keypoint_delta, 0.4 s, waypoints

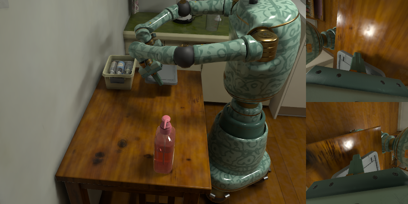R 60 770 1410, 54 84 -2, 84 -54 -8, 0. L 49 759 1162, 54 84 -7, -84 54 6, 0. Base. Camera 1618, 1 60 80, 100 -1 0

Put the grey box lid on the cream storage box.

R507547500500500495500500495 L504548513502499506502499505 B500500500
